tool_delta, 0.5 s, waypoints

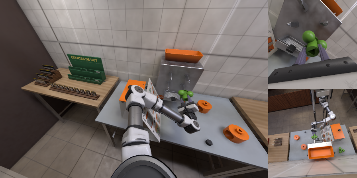R 384 488 459, 28 1 96, 62 -76 -17, 39. Base. Camera 718, 0 65 76, 100 0 0

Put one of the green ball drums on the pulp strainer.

R501500532500500500489 B500500500
